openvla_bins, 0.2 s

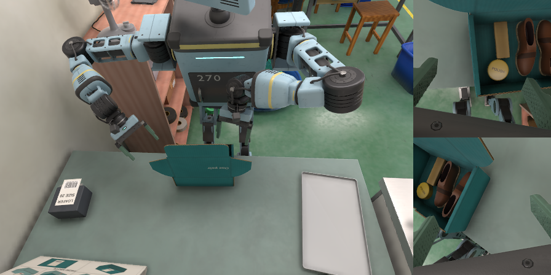R -245 38 944, 59 72 36, -75 66 -10, 110. L 99 2 928, -6 85 53, -93 -23 27, 102. Base. Camera 1280, -9 -61 -79

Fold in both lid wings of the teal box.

129 130 120 106 119 113 254 137 129 96 118 141 151 250 128 128 128
